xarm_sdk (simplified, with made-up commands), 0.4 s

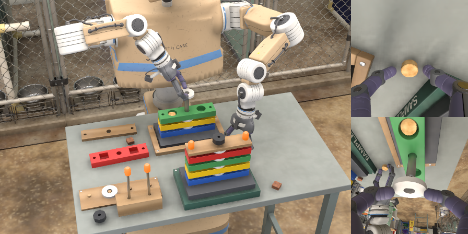R 317 2 1048, 15 51 -85, -98 18 -7, 40, tips 0 -29 131, 0 28 130. L 461 143 878, 10 -18 -98, 87 50 0, 40, tips 0 29 146, 0 -28 147. Base. Camera 1748 -357 2168, -75 17 -64, 22 97 -1
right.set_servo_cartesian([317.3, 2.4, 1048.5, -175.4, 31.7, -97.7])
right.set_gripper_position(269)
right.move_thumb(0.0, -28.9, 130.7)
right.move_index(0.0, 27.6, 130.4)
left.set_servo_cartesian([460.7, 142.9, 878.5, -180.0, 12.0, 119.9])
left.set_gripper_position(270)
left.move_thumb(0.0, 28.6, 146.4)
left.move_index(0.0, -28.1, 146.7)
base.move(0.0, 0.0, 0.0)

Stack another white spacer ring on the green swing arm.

right.set_servo_cartesian([318.0, 2.2, 1025.6, -175.5, 31.7, -97.7])
right.set_gripper_position(169)
right.move_thumb(0.0, -10.3, 120.7)
right.move_index(0.0, -0.3, 115.1)
left.set_servo_cartesian([461.1, 142.8, 878.7, -180.1, 12.1, 119.9])
left.set_gripper_position(271)
left.move_thumb(0.0, 29.3, 146.3)
left.move_index(0.0, -28.1, 146.6)
base.move(0.3, 0.2, 0.0)
